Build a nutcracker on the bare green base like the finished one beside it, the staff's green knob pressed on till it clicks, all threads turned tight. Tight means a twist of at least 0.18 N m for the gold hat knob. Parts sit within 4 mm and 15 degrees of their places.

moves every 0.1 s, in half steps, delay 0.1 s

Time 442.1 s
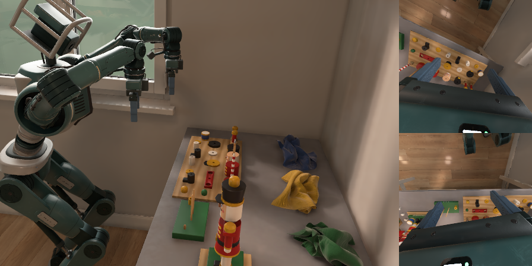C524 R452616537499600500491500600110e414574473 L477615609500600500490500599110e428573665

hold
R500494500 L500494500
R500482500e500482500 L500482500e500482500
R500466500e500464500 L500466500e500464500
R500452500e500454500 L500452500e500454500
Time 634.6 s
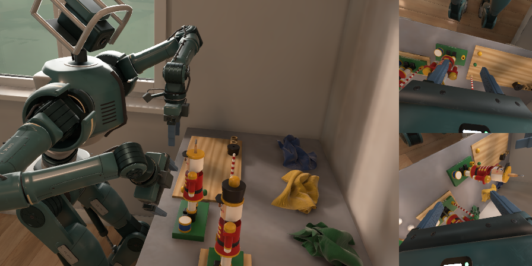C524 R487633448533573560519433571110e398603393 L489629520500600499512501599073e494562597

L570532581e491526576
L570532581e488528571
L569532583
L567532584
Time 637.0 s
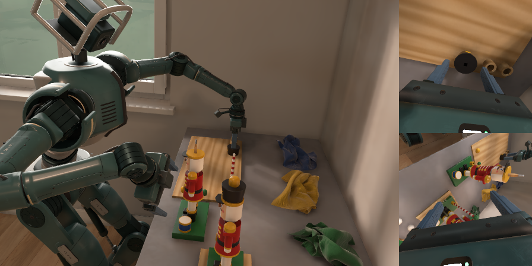C524 R487633448533573560519433572110e398603393 L547678617500600500512500599073e480595636

hold
L500518500
L500536502
L500542502
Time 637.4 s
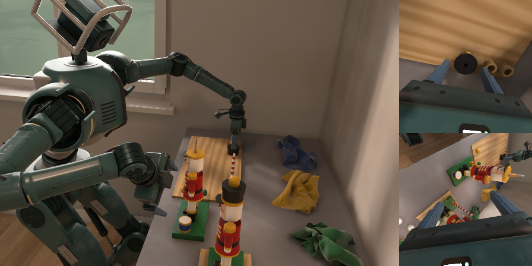C524 R487633448533573560519433572110e398603393 L547680617500600500512500599073e480595636

L500534500
L500520498498502500500
hold
L500500500500500500500
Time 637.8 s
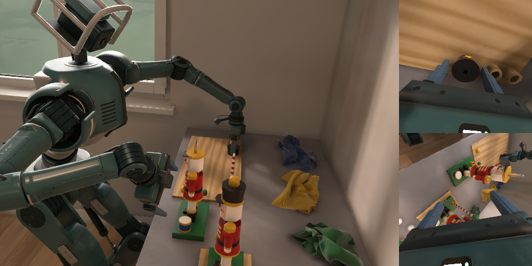C524 R487633448533573560519433572110e398603393 L547686617500600500512500599073e482599635

L498498500500500500473
hold
hold
hold
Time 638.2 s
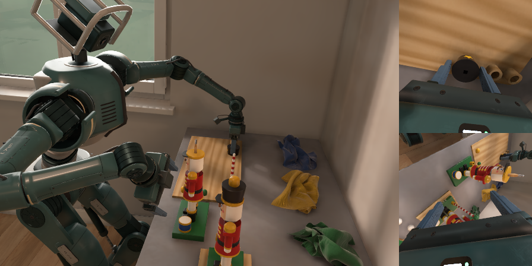C524 R487633448533573560519433572110e398603393 L547686617500600500512500599059e481599635

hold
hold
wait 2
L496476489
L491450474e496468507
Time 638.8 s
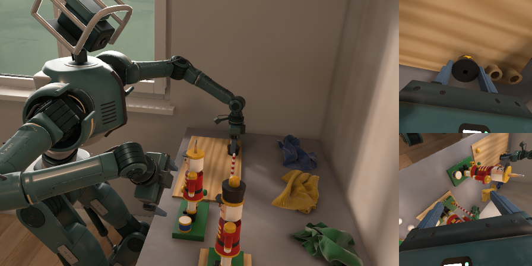C524 R487633448533573560519433572110e398603393 L546684616500600500512500599056e481598636

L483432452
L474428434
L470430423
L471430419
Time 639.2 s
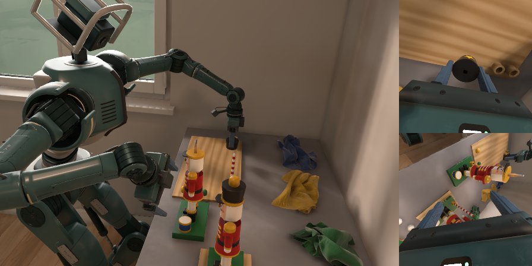C524 R487633448533573560519433572110e398602393 L543671605501600500512500599052e480591637

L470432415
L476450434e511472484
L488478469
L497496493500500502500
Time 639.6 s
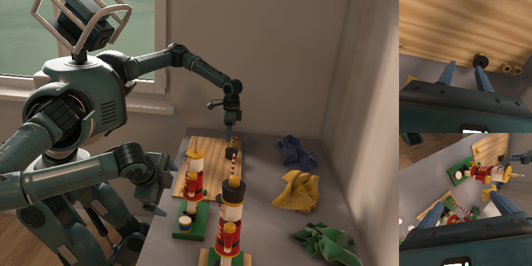C524 R487633448533573560519433572110e398603393 L537659590500600500512500599046e480585636

hold
hold
L506520513500504500527
L512544531500506500500
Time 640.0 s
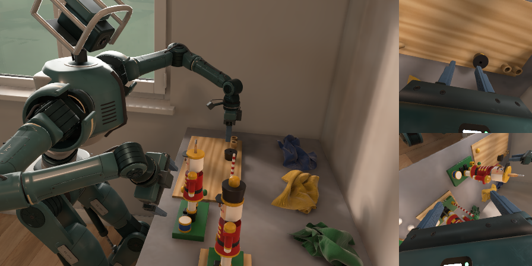C524 R487633448533573560519433572110e398603393 L538660591500600500513500599051e481585635

L520562553500508500500
L524564564500510498500
L518560552500510498500
L511550535500508500500
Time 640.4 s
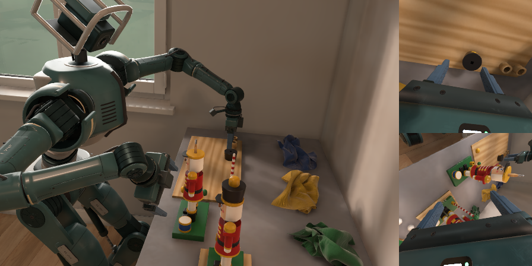C524 R487633448533573560519433572110e398603393 L542673602500600500520500598073e480592636

L507528516
L503508505
hold
hold
hold
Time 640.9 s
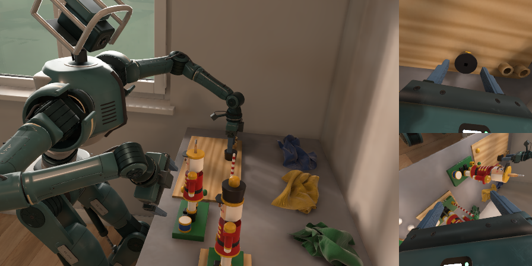C524 R487633448533573560519433572110e398603393 L543677604500600500522500598073e481594636

L500518500500502498500
L502536502500504498500e509510494
L502542502500504500500e510510490
L502534500500504500500
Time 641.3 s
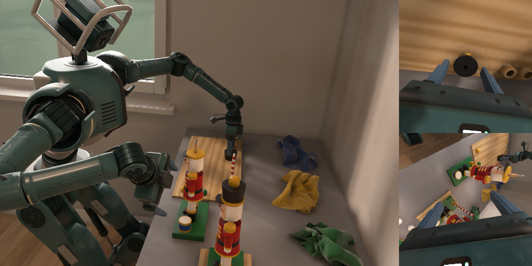C524 R487633448533573560519433572110e398603393 L543682605501600500523500597073e481595635

L498520500
hold
L500500500
L500500500500500500473
hold
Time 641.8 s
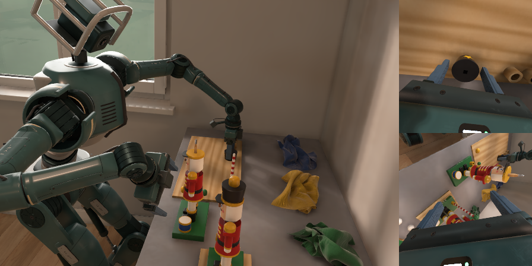C524 R487633448533573560519433572110e398603393 L543685605501600500525500597073e482596634

L500500500
hold
hold
hold
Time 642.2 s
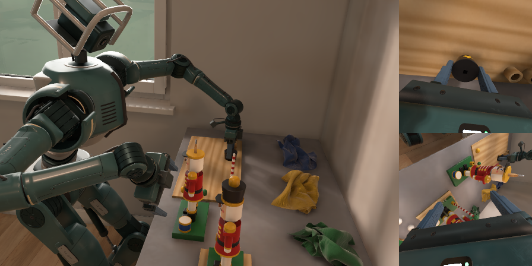C524 R487633448533573560519433572110e398603393 L543685605501600500525500597056e482596634

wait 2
L496474489
L491448476500498500500
L485428454
L476424436500498500500
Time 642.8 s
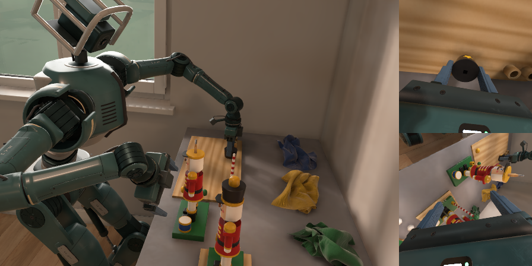C524 R487633448533573560519433572110e398603393 L542680602501600500524500597056e481594635

L472422423500498500500
L471426421500496502500e509462485
L470428417e512460480
L470430417500498500500e515462474
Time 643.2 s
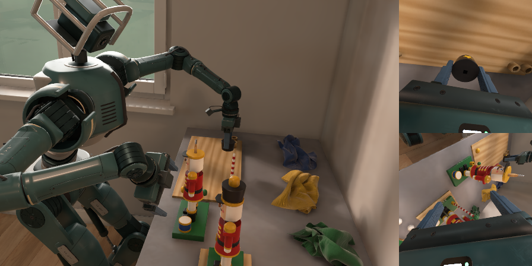C524 R487633448533573560519433572110e398603393 L536662585501600500522500598056e483584633

L470432417500498500500e516466472
L470432417e517462467
L470432417500498502500
L468432416500496500500
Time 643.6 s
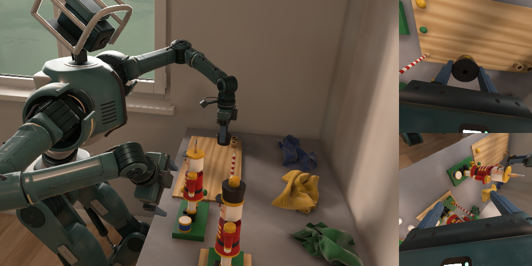C524 R487633448533573560519433572110e398603393 L529647567501600500521499598056e486577626

L468432416
L468434416498498500500
L468436414500498502500e515460442
L468436414500496502500e515458436
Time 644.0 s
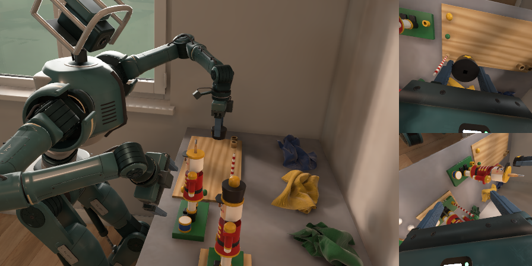C524 R487633448533573560519433572110e398603393 L523633549501600500518500598056e490569615

L468436412e511460433
L468438412500498500500e508462430
L467442410500498500500e504466425
L467444410e501468423
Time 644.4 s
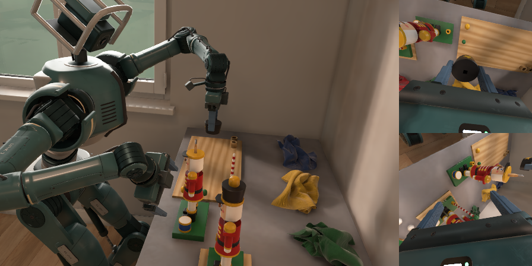C524 R487633448533573560519433572110e398603393 L517621533501600500516499599056e492562603

L465448408500498500500e498470418
L466452406500496500500e494472415
L464464403e491478411
L464476405498498500500e489488412
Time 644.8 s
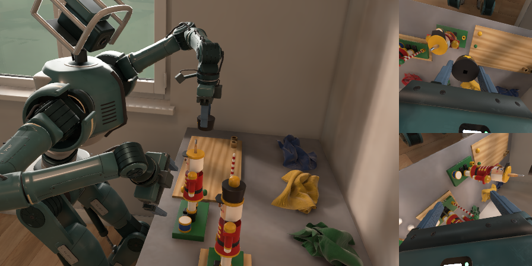C524 R487633448533573560519433572110e398603393 L510610513501600501514499599056e492556586

L471496421498498500500e490498427
L479510441
L490512469
hold
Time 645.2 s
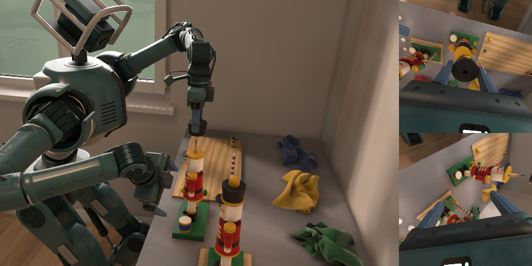C524 R487633448533573560519433572110e398603393 L503609495501600500513499599056e489555569

hold
hold
hold
hold
L502502500
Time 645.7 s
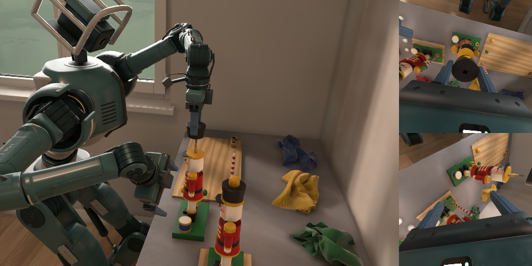C524 R487633448533573560519433572110e398603393 L503609495501600500513500599056e490555569

L502506500
L502508500500500498500
L502508502
L502508500
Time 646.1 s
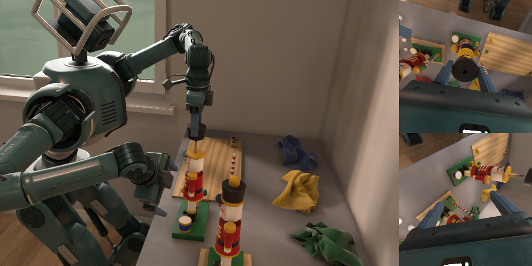C524 R487633448533573560519433572110e398603393 L503610495502600500513499599056e490555569

L500510500
L498512500
L500512500
L500510500
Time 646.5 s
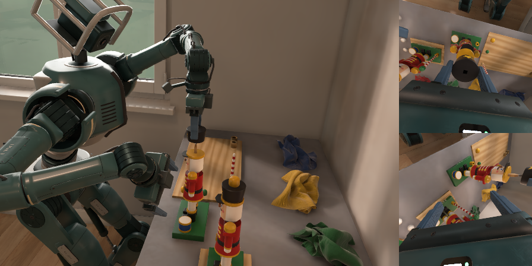C524 R487633448533573560519433572110e398603393 L503613495502600500513500599056e491557569

L500510500
L500510500
L500510500
L500510500
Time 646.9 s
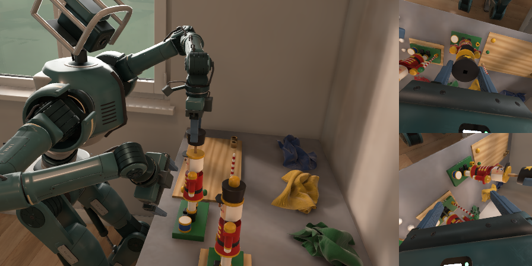C524 R487633448533573560519433572110e398603393 L503615495502600500513499599056e491557569

L500510500
hold
L500502500
hold
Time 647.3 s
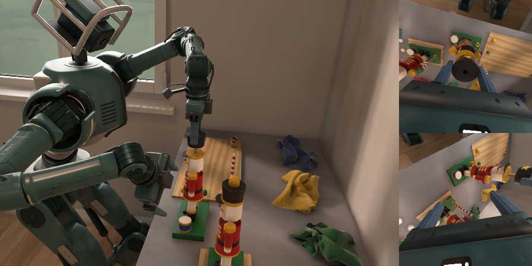C524 R487633448533573560519433572110e398603393 L503616495502600500513500599056e491558569

hold
L500514500
L500528500
L500534500
L500526500
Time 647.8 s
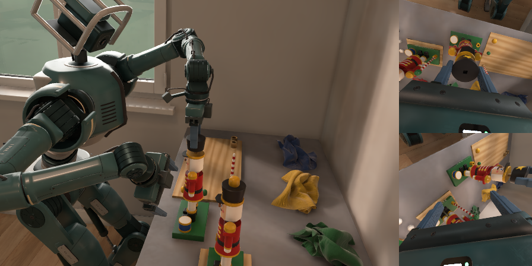C524 R487633448533573560519433572110e398603393 L503621495502600500513499599056e492560569

L500514500e500498502
hold
L500500500
hold
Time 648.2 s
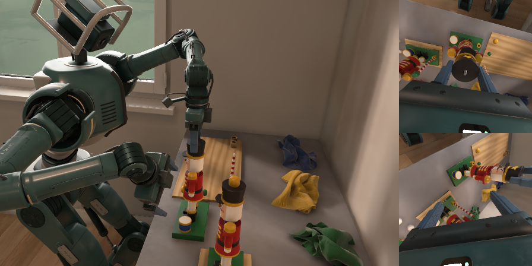C524 R487633448533573560519433572110e398603393 L503623495502600500513500599056e492560569

L500500500500498500510
hold
hold
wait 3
L475496505
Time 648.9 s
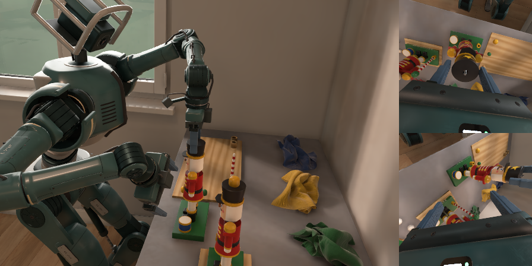C524 R487633448533573560519433572110e398603393 L503623495502600500512500599066e492560569

L449494512
L432498525
L431510541
L448530557e500490551
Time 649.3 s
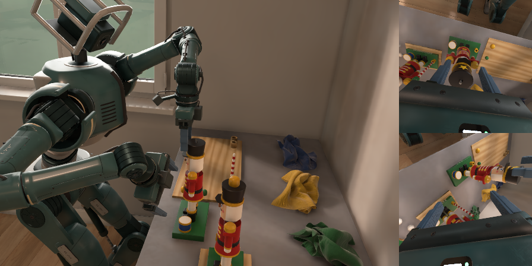C524 R487633448533573560519433571110e398603393 L494622498502600500512500599066e492558572

L470550570500500500477e505502558
L494562574e510516561
L510568573e514528562
L521572569e513534558
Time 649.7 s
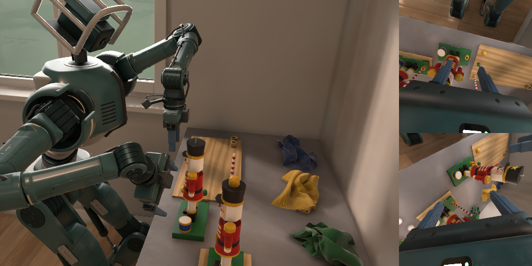C524 R487633448533573560519433571110e398603393 L487632511503600500512500599056e493558584

L524578566502500502500e512536553
L523582560e512540545
L520584553e511542537
L517588546500500500500e511544529
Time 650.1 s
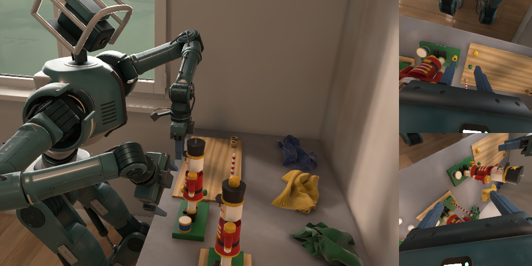C524 R487633448533573560519433572110e398603393 L492650527501600500512500599043e496568597

L517594538e511546514
L513598529
L508594520
L504578511500500500500
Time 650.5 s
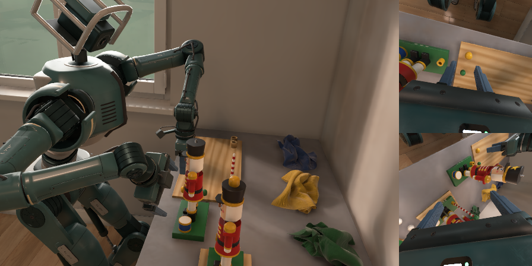C524 R487633448533573560519433572110e398603393 L495671534501600500512500599043e499579599

L501558504
L500532500
hold
hold
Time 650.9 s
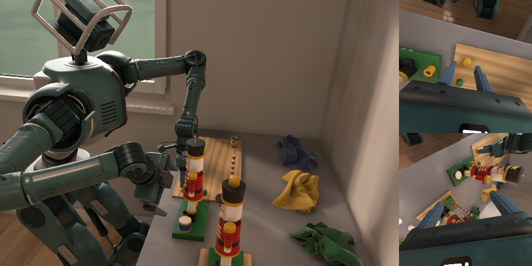C524 R487633448533573560519433572110e398603393 L495681535501600500513500599043e500584598

hold
hold
L504516503
L503532505500498502500
L501538504e504520493
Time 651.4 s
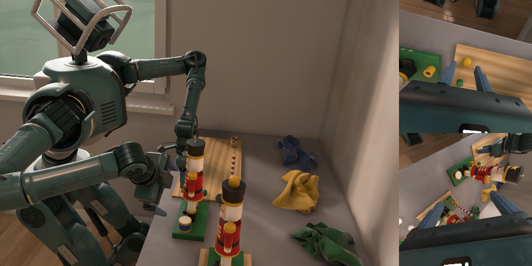C524 R487633448533573560519433572110e398603393 L495683536501600500512500599043e500587598

L500532502
L500518500
hold
hold
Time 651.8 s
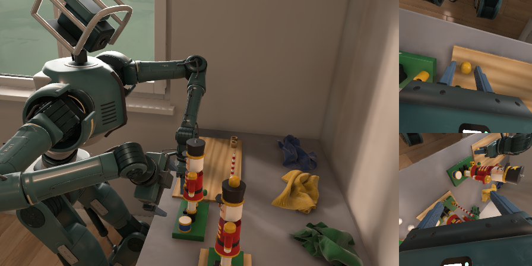C524 R487633448533573560519433572110e398603393 L495689536500600500512500599043e501589596

L500500500500500500474
hold
hold
hold
hold
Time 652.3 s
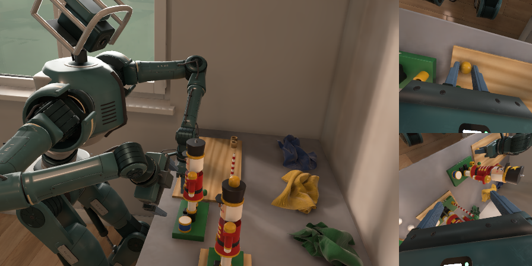C524 R487633448533573560519433572110e398603393 L495689536500600500512500599026e501589596

hold
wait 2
L500470500
L500440498
L501412496
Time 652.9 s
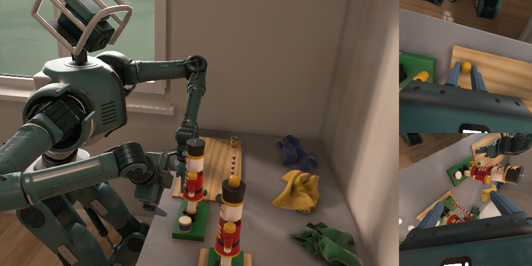C524 R487633448533573560519433572110e398603393 L495684536500600500512500599025e500585598

L502398492e485434515
L502388488
L501388484
L502390478
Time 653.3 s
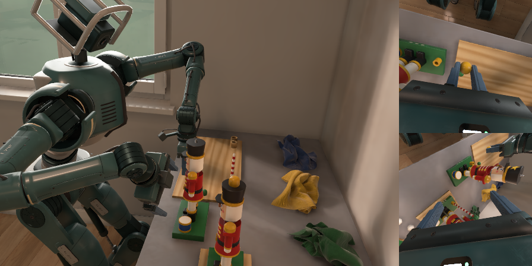C524 R487633448533573560519433572110e398603393 L496663534500600500512500599025e496572601

L506392471500502500500e483448493
L507394465e483448482
L506398458
L508402451
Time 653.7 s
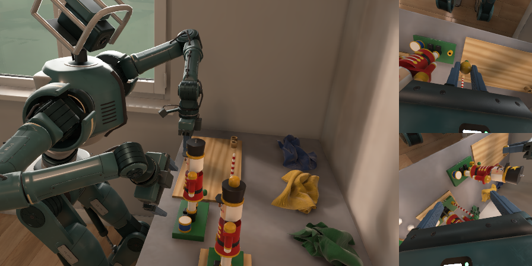C524 R487633448533573560519433572110e398603393 L497642529501600500512500599025e493563600

L511404445
L512408437
L514416429e489468433
L514434417e490476418
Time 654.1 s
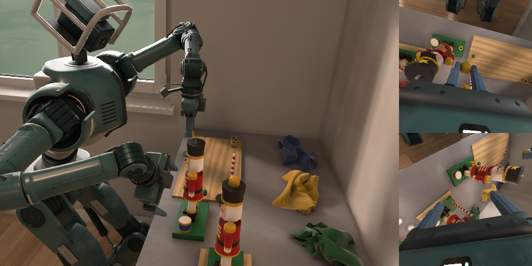C524 R487633448533573560519433572110e398603393 L499621517500600500512500599025e491556591

L516452409e491490409
L516478418e494502417
L512498437
L507506467
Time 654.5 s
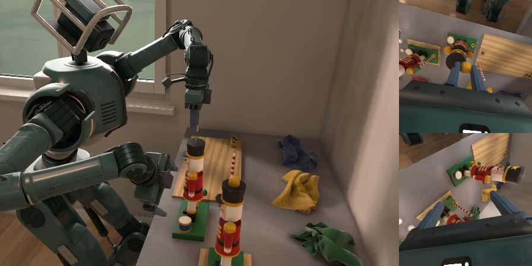C524 R487633448533573560519433572110e398603393 L502611499500600500512500599025e489553573

L502504488
hold
hold
hold
